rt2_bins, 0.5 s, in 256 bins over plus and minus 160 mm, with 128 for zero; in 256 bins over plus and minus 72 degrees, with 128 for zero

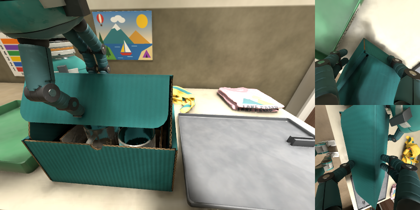R 373 141 205, 31 2 -95, 95 1 31, 59, tips 0 -39 145, 12 37 146, -12 38 146. L 462 237 100, 3 -7 -100, 55 -83 7, 93, tips 0 56 145, 12 -54 147, -12 -54 147. Base. Head 6 29. Camera 199 9 279, 87 9 -48, 10 -100 0

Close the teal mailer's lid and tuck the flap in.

0 130 128 113 128 117 128 148 128 128 128 128 128 128 128 128 128 128 128 128 128 128 127 68 128 128 128 128 128 128 128 128 128 128 128 128 128 128
